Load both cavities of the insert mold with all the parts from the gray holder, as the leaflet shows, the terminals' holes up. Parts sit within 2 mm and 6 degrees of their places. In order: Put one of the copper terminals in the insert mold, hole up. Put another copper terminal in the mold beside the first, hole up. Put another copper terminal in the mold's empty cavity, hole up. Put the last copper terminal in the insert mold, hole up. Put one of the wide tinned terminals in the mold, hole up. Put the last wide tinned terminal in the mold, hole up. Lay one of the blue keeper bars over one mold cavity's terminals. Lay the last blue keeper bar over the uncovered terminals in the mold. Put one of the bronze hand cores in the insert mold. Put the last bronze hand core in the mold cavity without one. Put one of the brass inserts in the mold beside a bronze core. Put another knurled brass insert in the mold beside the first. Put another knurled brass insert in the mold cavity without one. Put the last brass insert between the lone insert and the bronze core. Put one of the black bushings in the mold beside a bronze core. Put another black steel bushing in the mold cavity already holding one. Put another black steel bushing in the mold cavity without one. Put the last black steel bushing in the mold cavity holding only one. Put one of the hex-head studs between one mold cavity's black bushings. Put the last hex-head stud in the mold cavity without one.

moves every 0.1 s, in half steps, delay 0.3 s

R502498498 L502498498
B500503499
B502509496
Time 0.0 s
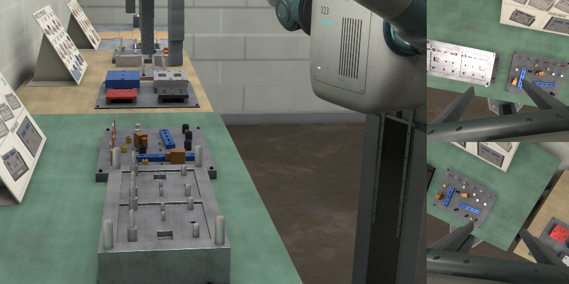C517 R455539644500600500457500590128e504467714 L477548533500600500457500590128e535494473

R505496497 B503519491
B505528487
B506537483
L505498495 B508545479
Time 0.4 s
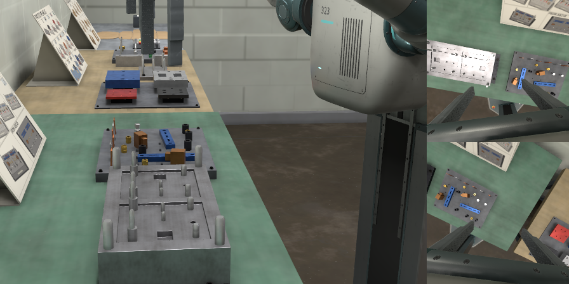C517 R457539643500600500459501591128e507467711 L476548532501600500458501591128e534494470

B509552476
B511558474
B512562472
B512565470
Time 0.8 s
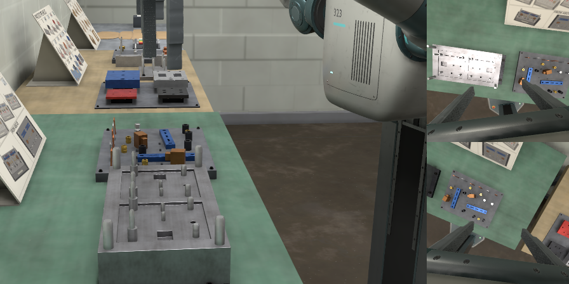C517 R465539633500600500464500593128e519466698 L478548520500600500464500593128e532494455

B513567469
B513568468
B513567468
B512565470
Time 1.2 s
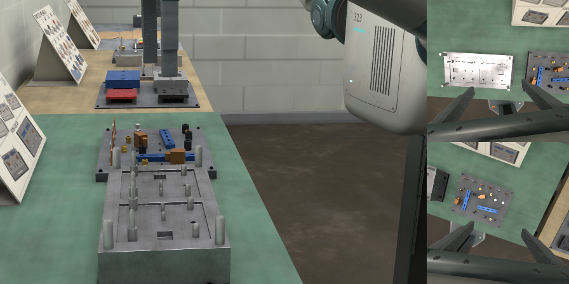C517 R475539617500600500473500596128e534467678 L477548503500600500472500596128e525494435

B511562472
B510557474
B509551476
B508544479
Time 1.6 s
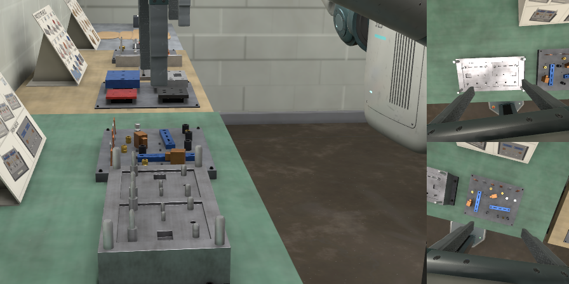C517 R484539600500600500481500598128e548467656 L476548487500600500481500598128e517494414

B506536483
B505527488
B503518492
B502509496
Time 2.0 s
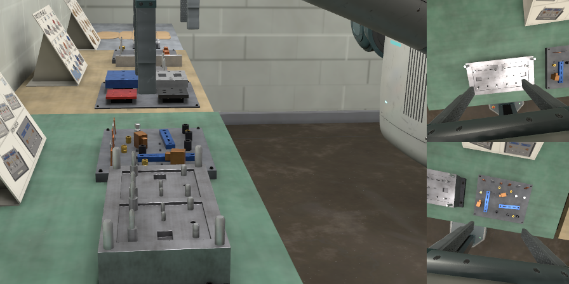C517 R489538588500600500488500599128e557467640 L474548476500600500488500599128e510494401

hold
hold
hold
hold
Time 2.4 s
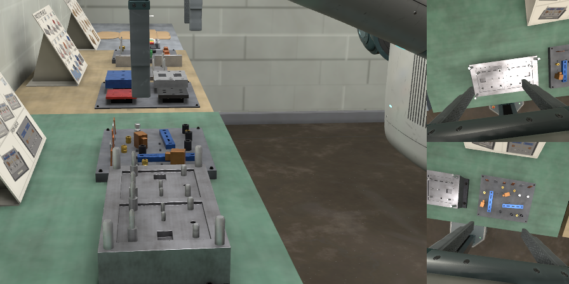C517 R490538585500600500489500599128e559467635 L473548473500600500489500599128e509494397

hold
hold
hold
hold
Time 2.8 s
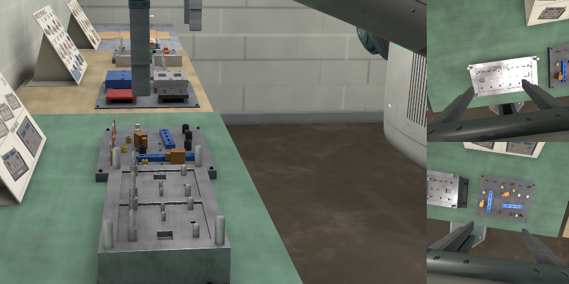C517 R490539585500600500489500599128e559467635 L473548473500600500489500599128e509494397

R511502505500510500460 L507498487
R520508511500522500460 L513498472
R539518525500530500460 L521496445
R559528540500534500460 L530494421
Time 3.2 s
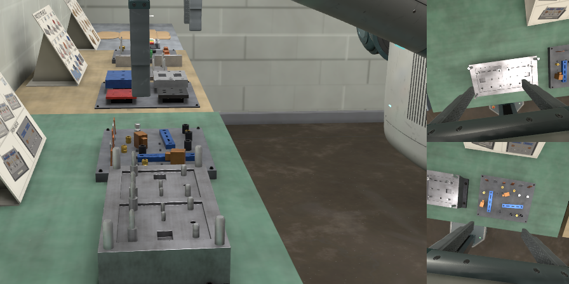C517 R490539586500600500490500600128e559467636 L473548473500600500489500599128e509494397

R577538557500534500460 L540492398
R590546566500534500460 L545492385e553510401
R587548567502532500468 L544494387e557512404
R582548564502528498500 L540494396e556510414
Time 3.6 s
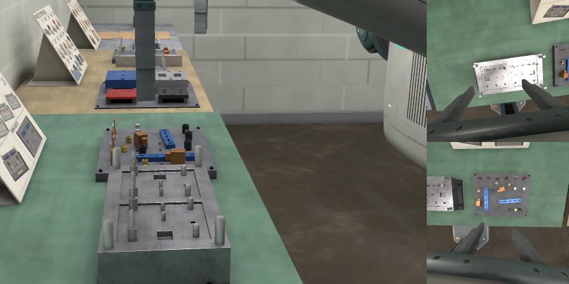C517 R498543592500600499508501600048e567472642 L477547462500600500489500599128e513495387

R573544558502526498500e553616557 L536496406
R560538551500522498500e535626551 L531496419
R551534545502518498500e530608540 L529496429
R544530541502516498500 L525496436
